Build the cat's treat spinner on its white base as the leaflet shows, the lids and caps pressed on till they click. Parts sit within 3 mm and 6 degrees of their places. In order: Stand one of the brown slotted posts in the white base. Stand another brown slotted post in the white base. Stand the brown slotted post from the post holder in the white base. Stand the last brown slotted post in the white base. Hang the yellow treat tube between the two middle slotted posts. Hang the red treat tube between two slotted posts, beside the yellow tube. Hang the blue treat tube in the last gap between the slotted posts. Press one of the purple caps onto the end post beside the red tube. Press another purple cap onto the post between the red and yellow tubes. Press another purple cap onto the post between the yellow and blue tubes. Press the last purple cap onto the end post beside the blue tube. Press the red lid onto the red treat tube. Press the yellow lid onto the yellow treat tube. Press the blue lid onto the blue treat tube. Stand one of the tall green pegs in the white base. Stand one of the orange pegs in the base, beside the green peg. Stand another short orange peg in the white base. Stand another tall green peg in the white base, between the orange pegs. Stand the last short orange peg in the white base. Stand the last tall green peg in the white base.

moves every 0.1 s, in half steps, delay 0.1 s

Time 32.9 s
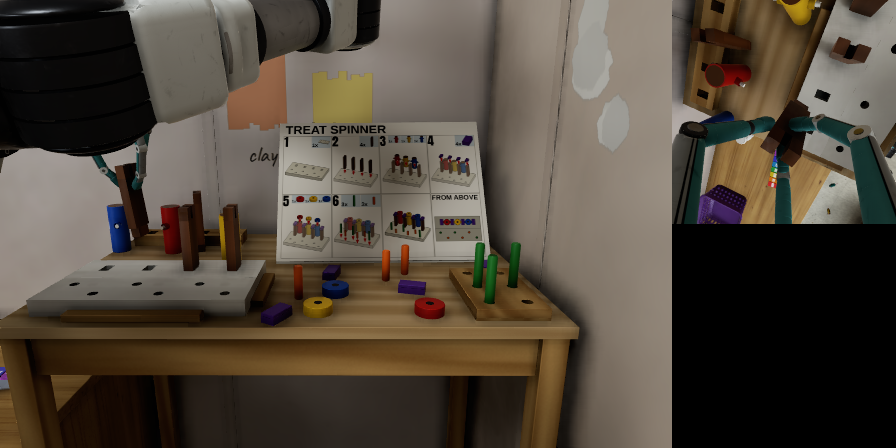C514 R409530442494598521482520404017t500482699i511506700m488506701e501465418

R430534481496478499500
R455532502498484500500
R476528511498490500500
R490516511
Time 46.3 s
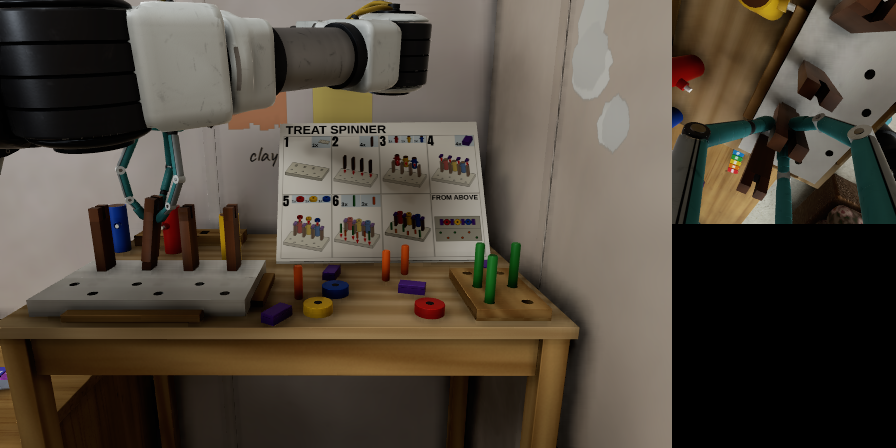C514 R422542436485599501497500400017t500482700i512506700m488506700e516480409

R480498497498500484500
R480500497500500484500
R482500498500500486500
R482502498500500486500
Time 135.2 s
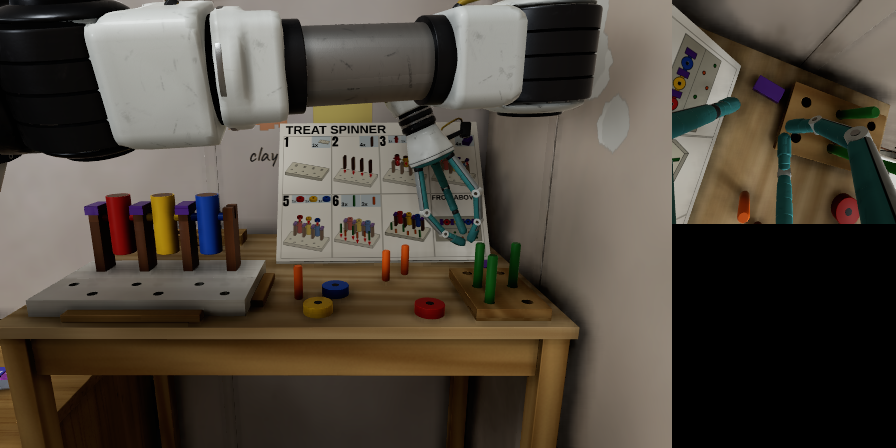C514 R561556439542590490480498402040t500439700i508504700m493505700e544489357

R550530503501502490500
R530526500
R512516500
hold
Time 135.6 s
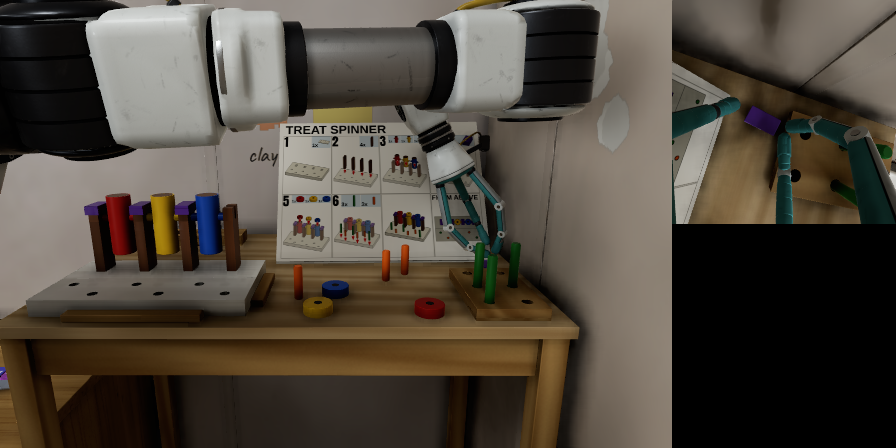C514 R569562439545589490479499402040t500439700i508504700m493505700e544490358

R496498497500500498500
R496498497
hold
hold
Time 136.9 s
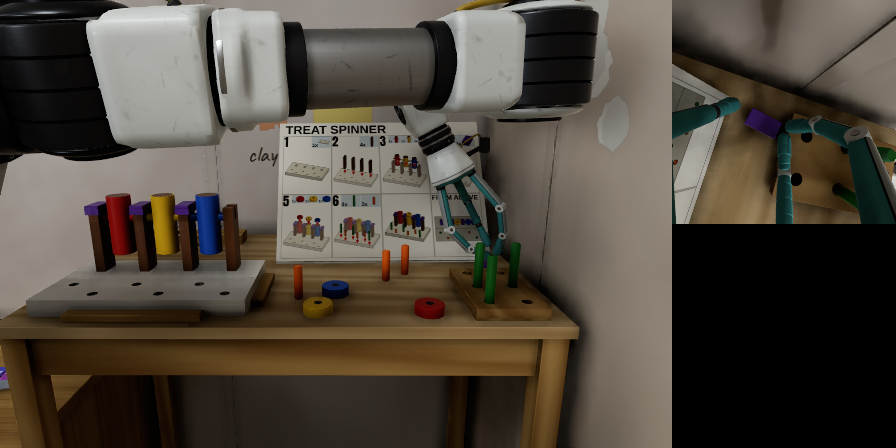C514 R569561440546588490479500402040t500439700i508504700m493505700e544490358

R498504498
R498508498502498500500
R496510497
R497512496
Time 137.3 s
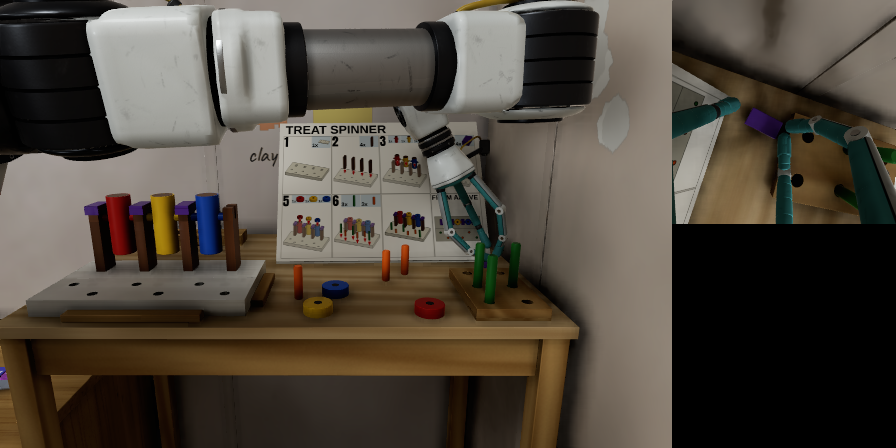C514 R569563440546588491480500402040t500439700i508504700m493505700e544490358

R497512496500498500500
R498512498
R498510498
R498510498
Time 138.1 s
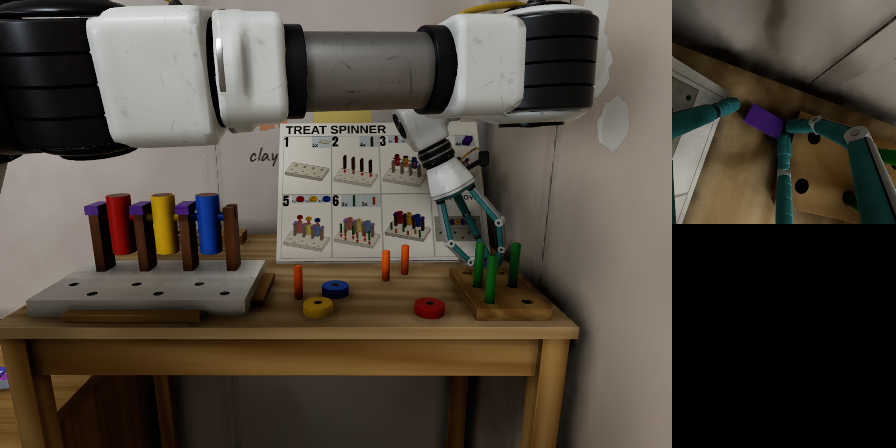C514 R569568440546588491481500402039t500439700i508504700m493504699e544491358

R498508502
Rm499501500
Rm497502501
R498500498m496503501
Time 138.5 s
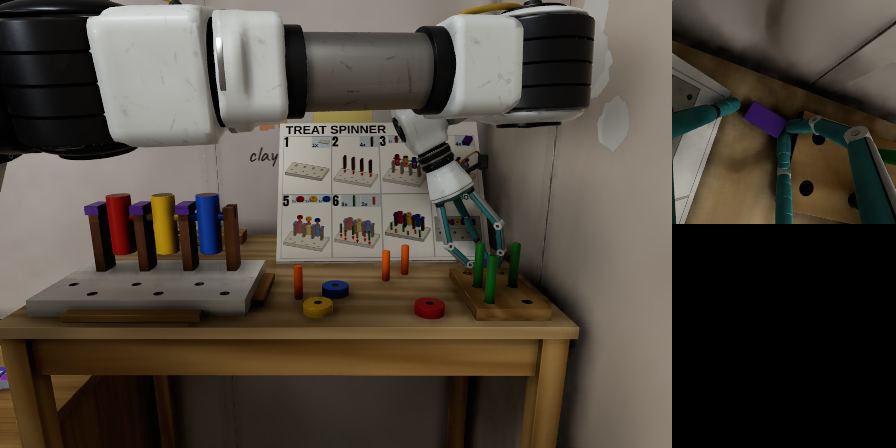C514 R569569440546589491480500402038t500439700i508504700m494503699e544491358

Rm495504502
Rm494506502
Rt500505500i498499500m495505502
Rt500522500m500501501
Rt500522500m502501501
Rt500517500m504501501
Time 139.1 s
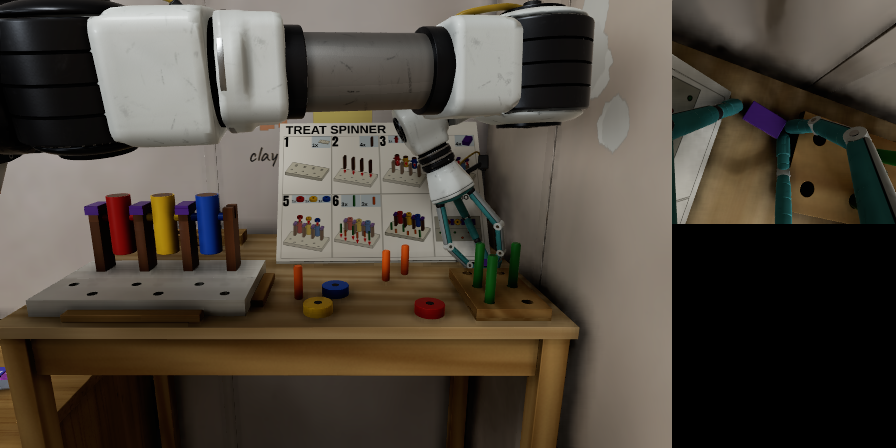C514 R569569440545589491480500402030t500451700i506504700m493503700e544491358

Rt500522497i499497499m506500499
Rt500523496i498495498m507498498
Ri496491497m507495496
Rt500520497i494487497m506491495
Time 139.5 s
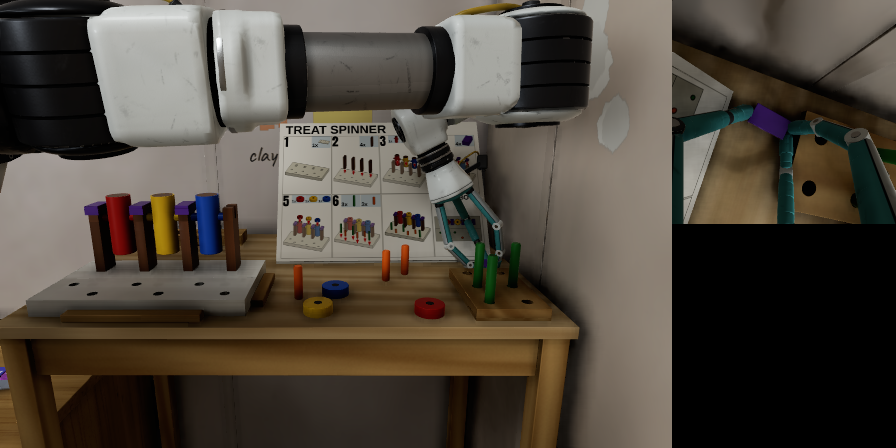C514 R569569441546589491480500402029t500457700i507508700m495507701e544491359

Ri493483495m504488494
Ri491480494m503485494
hold
hold
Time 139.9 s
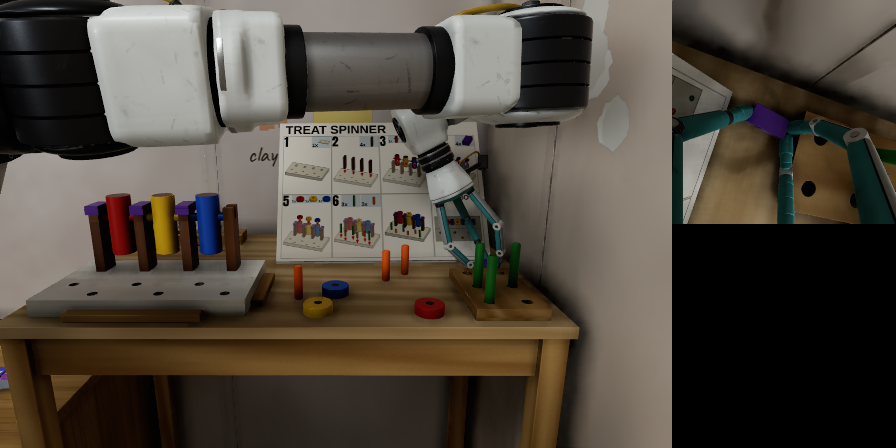C514 R569569440546589491480500402027t500455700i506505700m495504699e544491358

hold
R499492496
R497484496
R490472497
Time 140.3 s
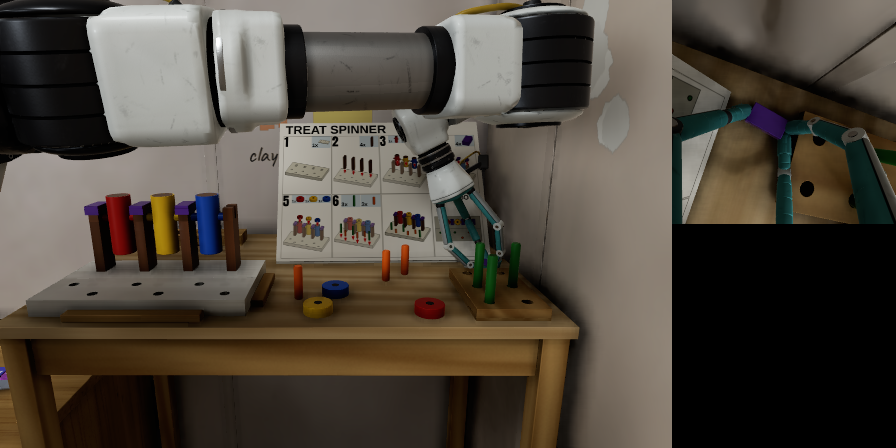C514 R569569440546589491480500402027t500454700i506504700m494504698e544491358

R482464498500498500500i500499500m501499502e500490502
R468464496i500498499m502498503e500488502
R456464494498498502500i501496498m503496502
R444464493497498504500i500487496m505488499
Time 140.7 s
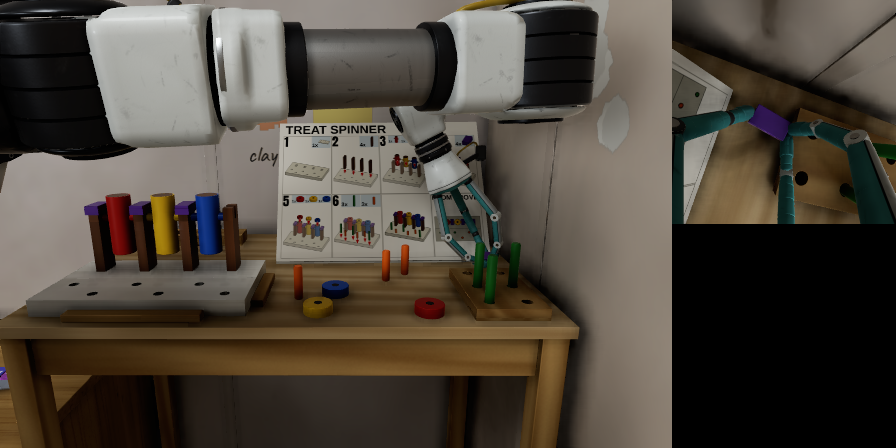C514 R566564440545589491481500402031t500460700i507511701m493510702e544489358

R434462493497498504500i498480495m505481495
R424462492497496506500i494478494m503480494
R416460491497496506500
R407458490497496506500
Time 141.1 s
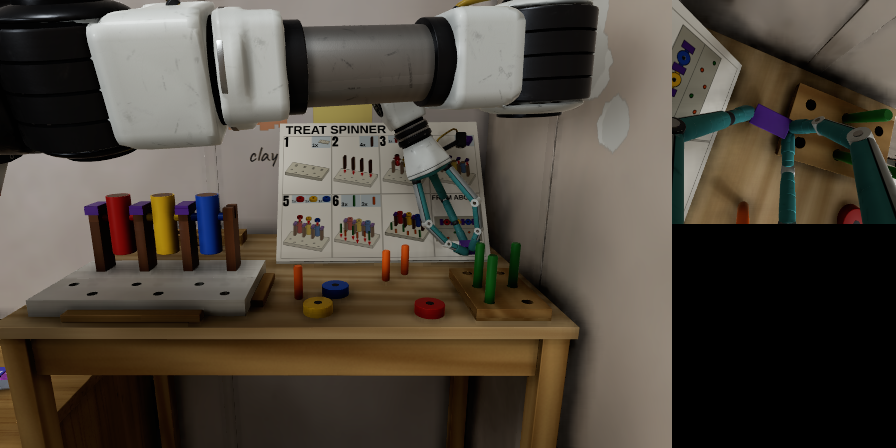C514 R554558439543590491483498401028t500456700i508505700m496506701e544488359

R399456489495496505500
R391456488495496507500
R387454487495496507500e494480533
R383454487495496507500e489478537
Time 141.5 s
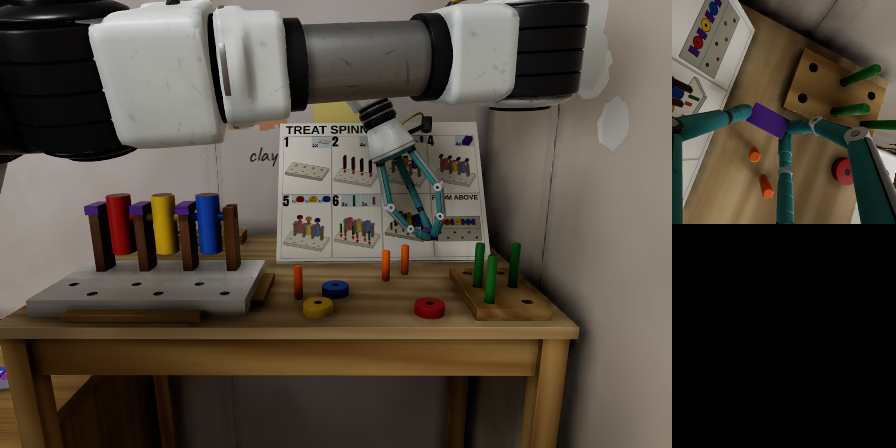C514 R538551437541591490486496401028t500455700i507505699m495505701e543487362

R381452486497494508500e486478543
R379456486497494508500e484480544
R379456486497496508500e482474546
R379458486495496509500e475458551
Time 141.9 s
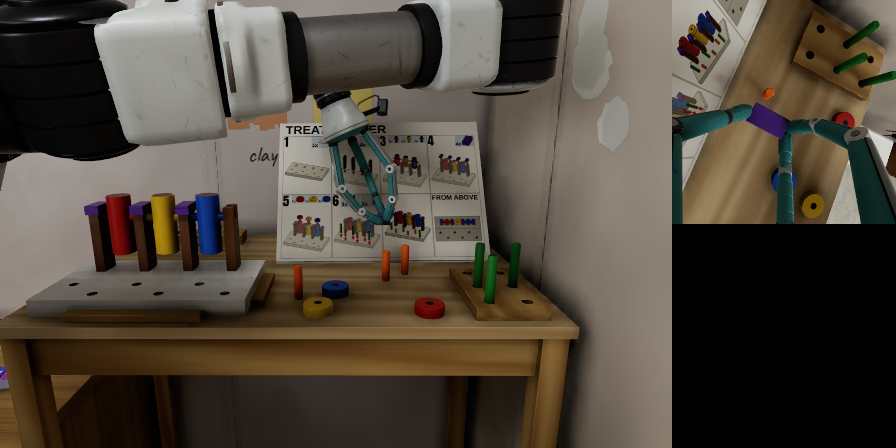C514 R514543435537592490490494401028t500455700i507505699m495505701e540481372

R379458486495496509500e469440550
R377460486495494507500e466424546
R377460486497494508500e456418547
R379460486497496508500e454428546
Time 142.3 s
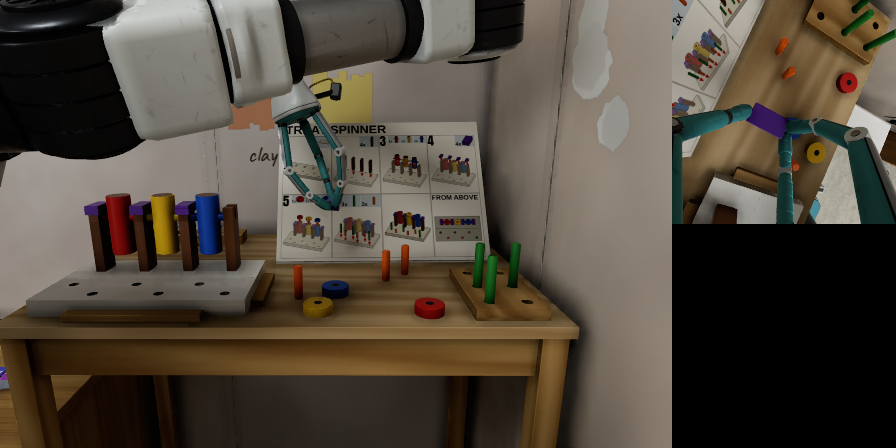C514 R493536433533594489494491401028t500455700i507505699m495505701e533468382

R379462486497496510500e453444548
R383468487497496510500
R389472487497496508500
R403480489497496506500
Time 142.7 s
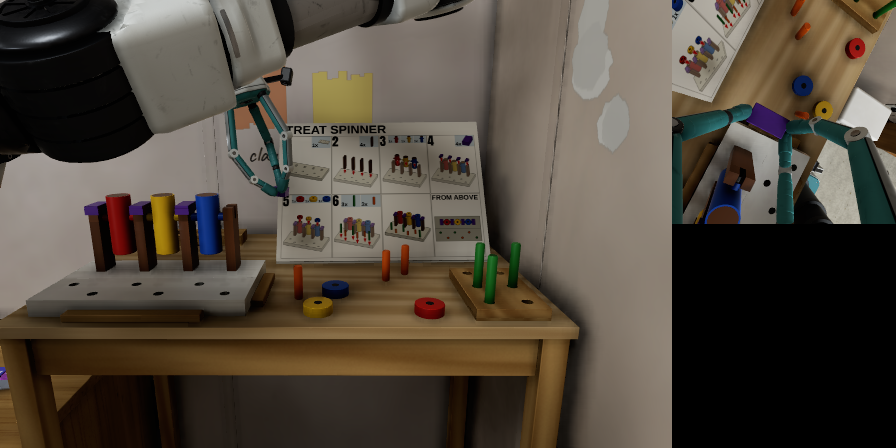C514 R471530430529595488497489401028t500455700i507505699m495505701e523458392

R419488489497496506500
R442500492
R463508493499498504500
R482510496
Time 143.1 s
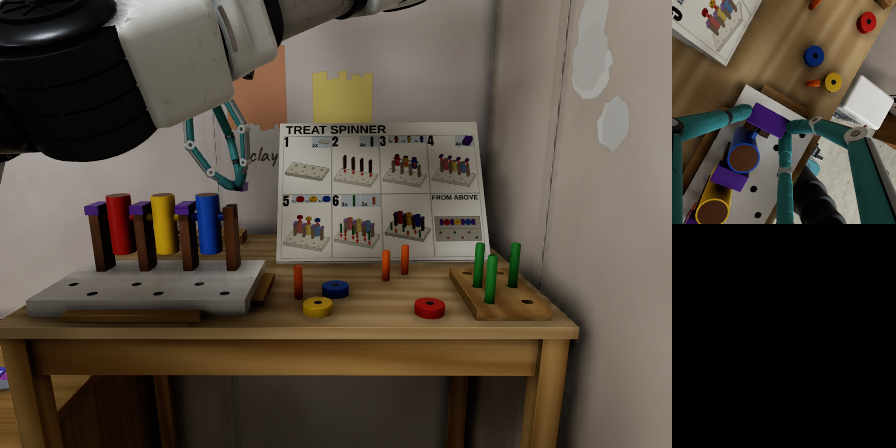C514 R458528429527595488500487401028t500455700i507505699m495505701e518456398

R492504497500500502500
R496500497
hold
hold
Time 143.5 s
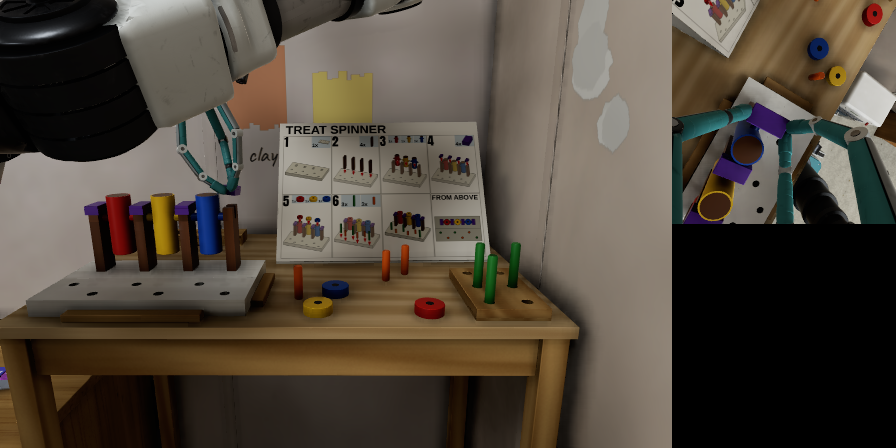C514 R456530429526596488500487401028t500455700i507505699m495505701e517457399

R497510504
R499520508502498498500
R499522508
R497518504
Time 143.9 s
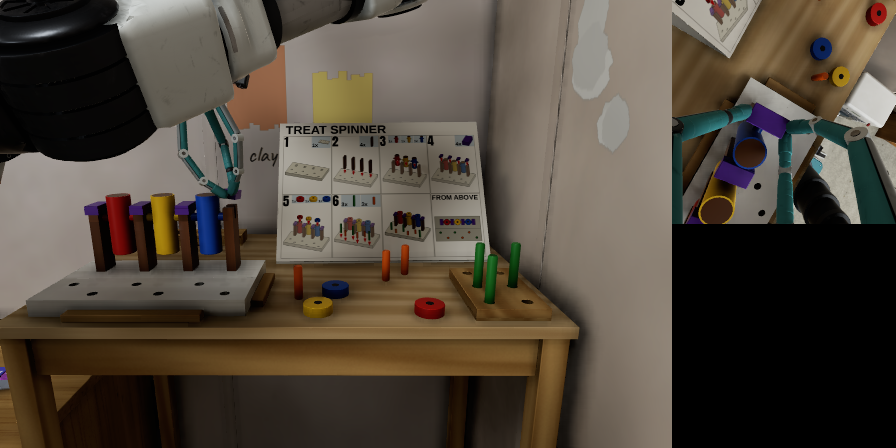C514 R456532430526596488500488401028t500455700i507505699m495505701e517458400

hold
R496506497
R493502495
R489500492
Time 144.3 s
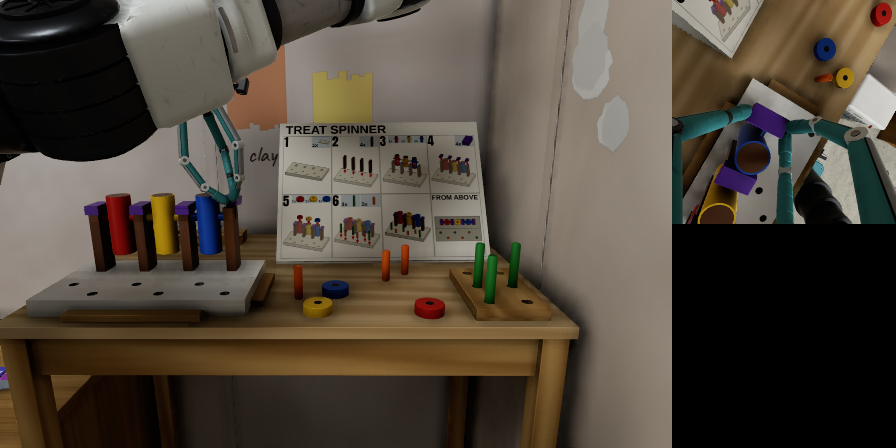C514 R456534430527596489500488401028t500455700i507505699m495505701e517459401

R489498490
R491498491502500498500e496492497
R491500491507502491500
R489504490514502484500
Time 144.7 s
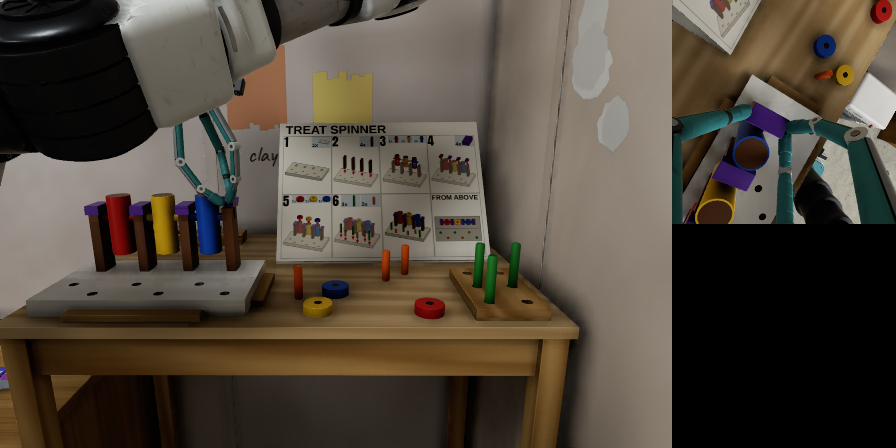C514 R455535429528595490500489401028t500455700i507504699m495505701e515457401

R485508490518500474500
R485510490518500468500
R491510495514500472500e443470531
R496506501509500479500e459474519
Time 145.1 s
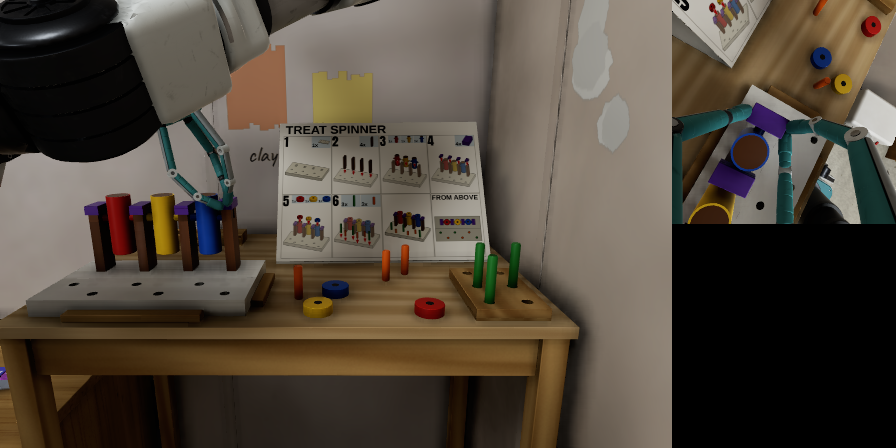C514 R454536428544590499499500400028t500455700i507504699m495505701e506451407

R500502502
R500500500501500496500
hold
hold
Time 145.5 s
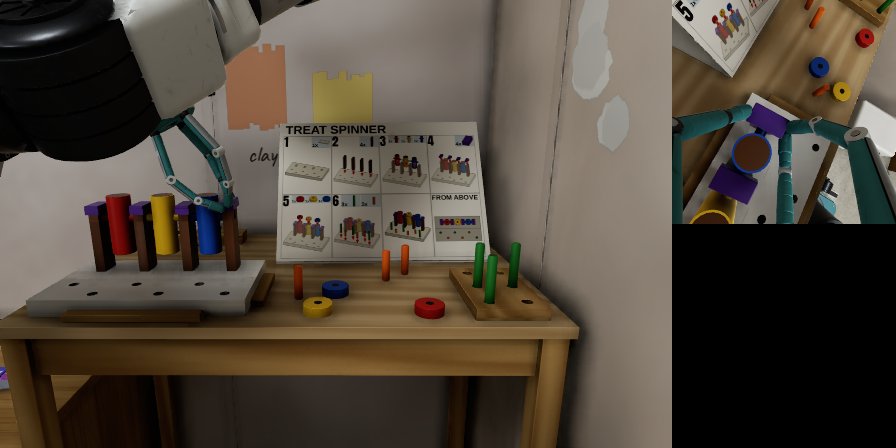C514 R454537429548588501499501400028t500455700i507504699m495505701e503449408

hold
R498502498
R498508498
R500516498
R498518500
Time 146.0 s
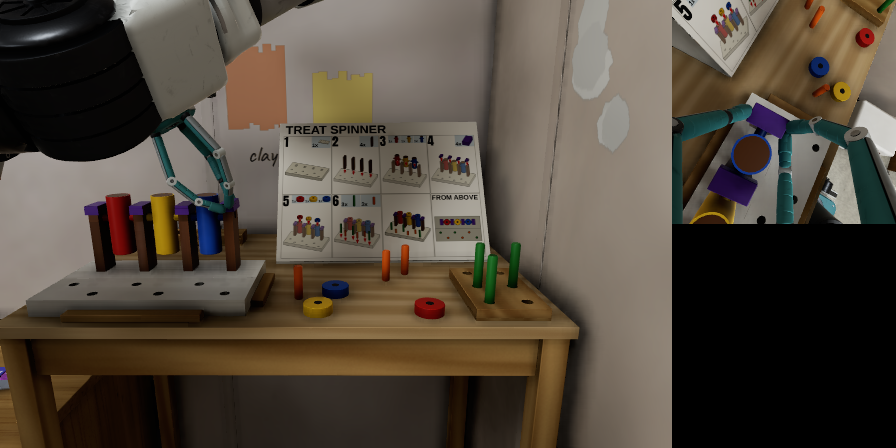C514 R455538429548588500499501400028t500455700i507504699m495505700e503450409

R498518500
R498520500
Ri497499500m498499500
R500512500i495499500m494498501
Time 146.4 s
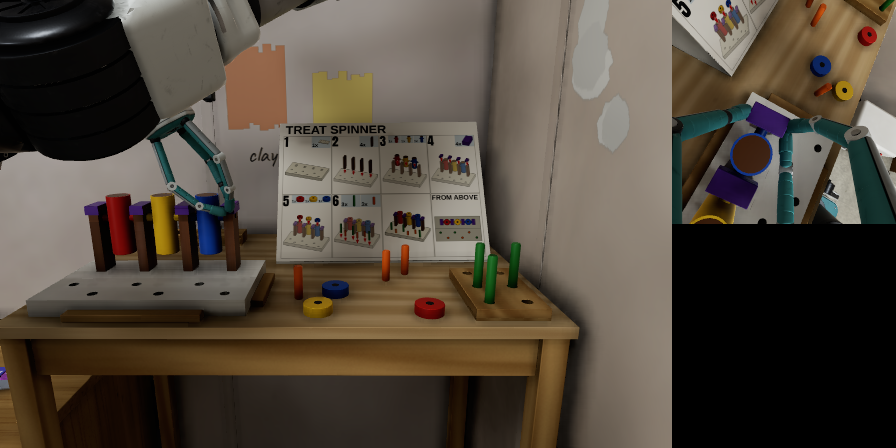C514 R454539429548587501499502400027t500454700i508504699m497504699e502450409

R500494498i493497500m493496500
R499480496i492489499m495490499
R496478497i492480496m501486496
Ri490476493m511488495
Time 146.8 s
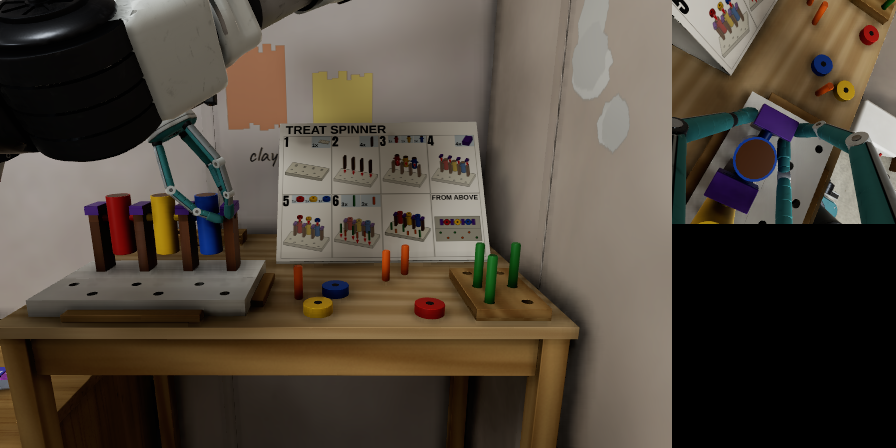C514 R455539429548588500499501400031t500463699i505513702m486501701e503451409

R496492497
Ri500490497
Ri503486496m507496497
Rt500489500i507485496m505511500
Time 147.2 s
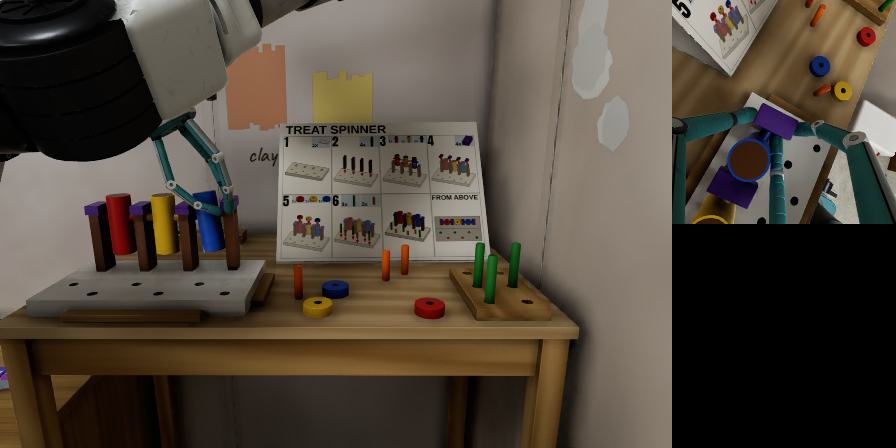C514 R455538429548588500499501400030t500461700i506511702m489496699e503450409

Rt500476501i505484496m506515500
Rt500476500i502482495m505516501
Rt500476498i497489495m502508500
Rt500489498i493502499m498497500
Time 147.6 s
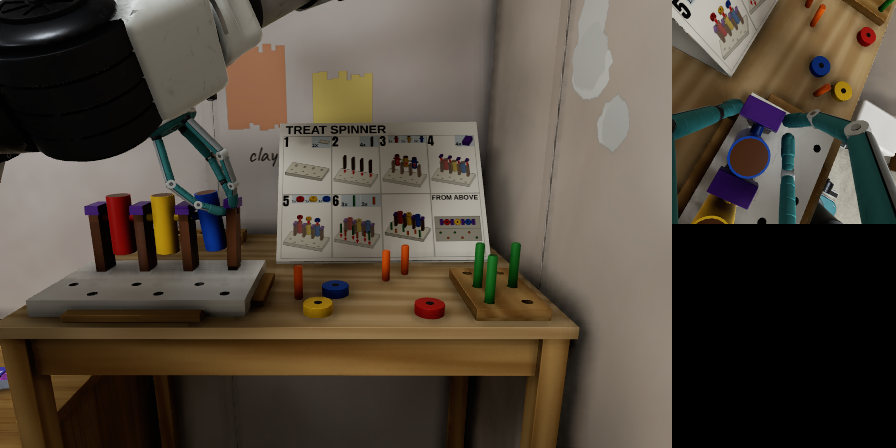C514 R455538429548588500499501400044t500440700i512496698m495510699e503450409

Rt500501500i490511502m498493500
Rt500510501i490513503m498493500
Rt500509501i497511503
Rt500505500i503501501m500498500
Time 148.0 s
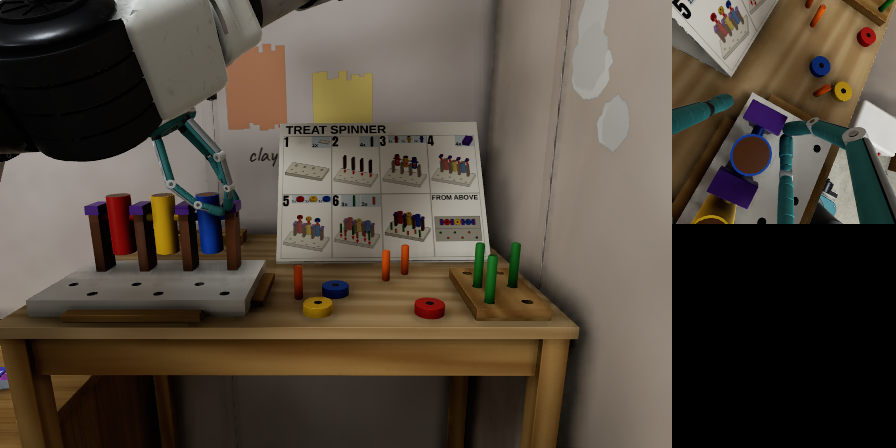C514 R455538429548588501499501400042t500436700i503507699m492506700e503450409

Ri504497500
hold
Ri502498500
hold
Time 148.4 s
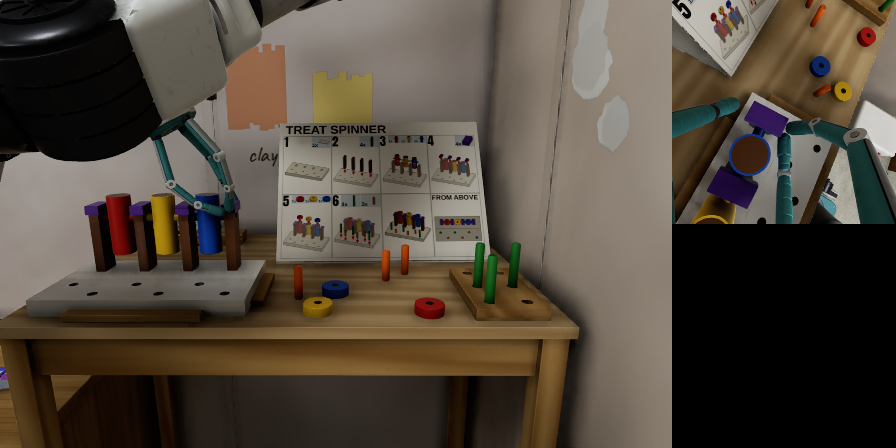C514 R455538429548588501499501400040t500439699i506505700m492505700e503450409

hold
hold
R497496494
R497490492
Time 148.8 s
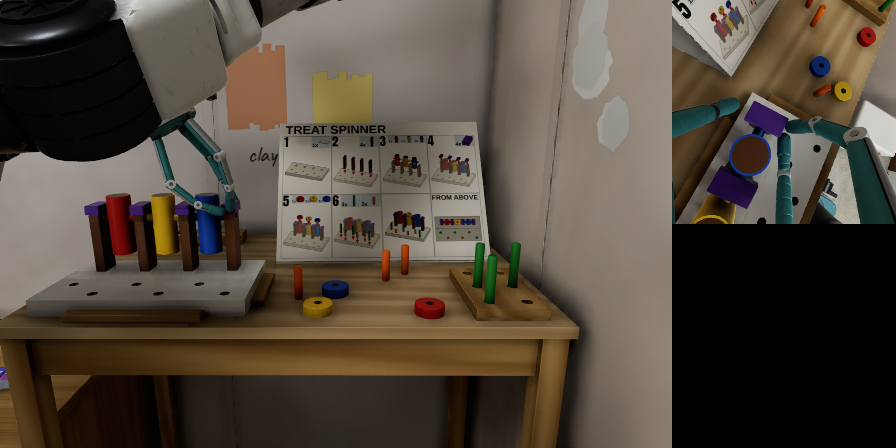C514 R455538429548588501499501400040t500439699i507504700m492505700e503450409

R497464492e506482483
R499442494e504462470
R499446496e502464472
hold
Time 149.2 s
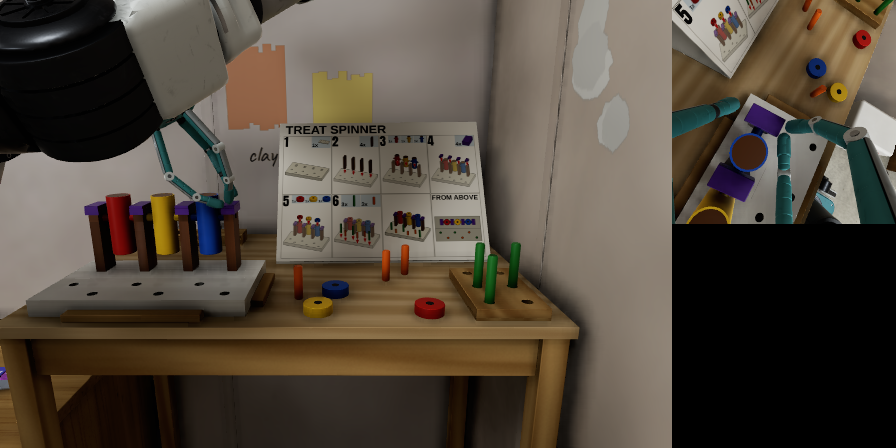C514 R455532428548588501499501400040t500439699i507504700m492504700e503445405

hold
hold
Rt500501500
R499498496t500526500i523513500m477513500
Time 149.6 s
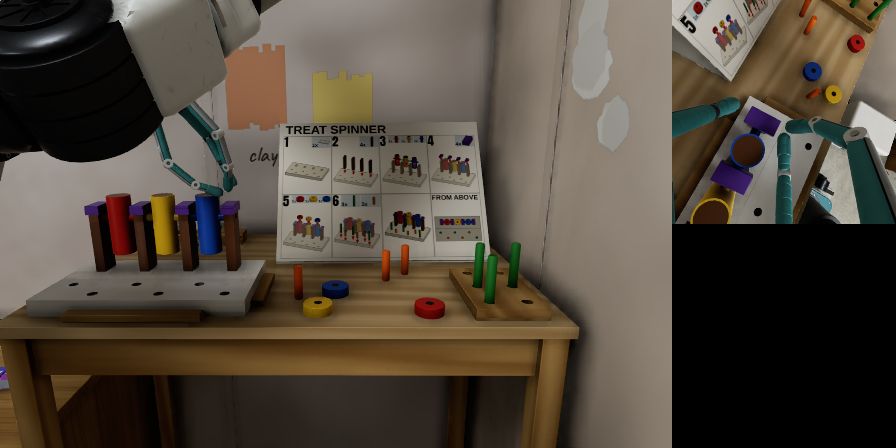C514 R455530428548588500499501400040t500439699i507504700m492504700e503444405

R513502494500500502500
R532508488501500506500
R555514479501502510500
R574518471500502512500
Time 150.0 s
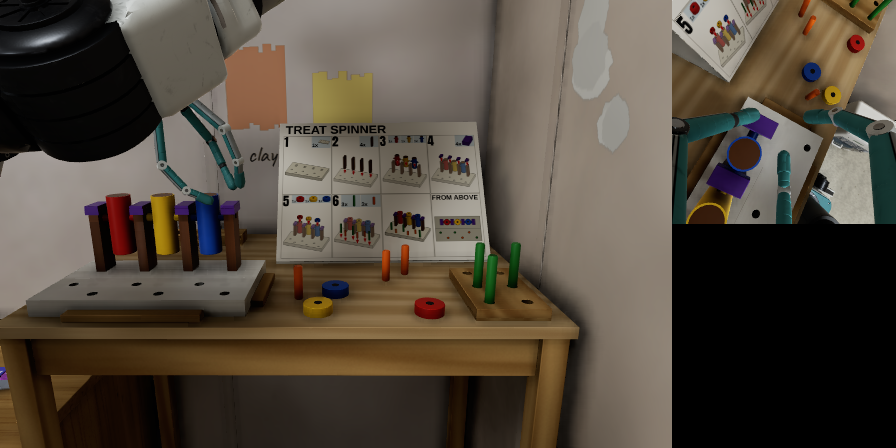C514 R458531427546589501499501400057t500465699i530517700m470517700e510447400

R593524468500502516500
R606528464502502518500e621576377
R614532459502504518500e622590355
R617532457502504518500e609606343
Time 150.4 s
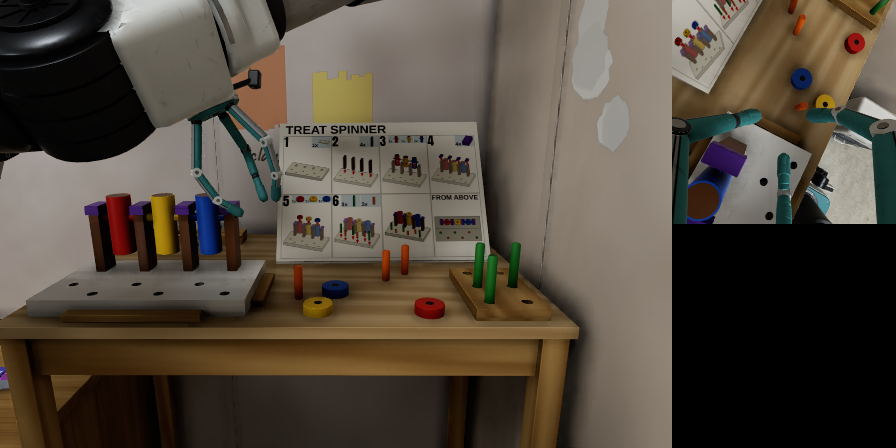C514 R475536422536593500497502400058t500465699i530517700m469517700e531459380

R616534459502504518500e592624339
R618534459500502518500e572634334
R618536459500502518500
R618536459500502518500
